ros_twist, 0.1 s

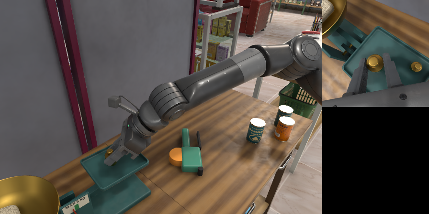R 734 444 190, 56 37 -75, 55 -84 0, 29. Camera 378 768 650, 44 -71 -55, -85 -53 0

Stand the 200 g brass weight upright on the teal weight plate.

twist: {linear: {x: -0.003, y: 0.002, z: -0.051}, angular: {x: 0.00, y: 0.00, z: 0.00}}
gripper: {position: 0.000}
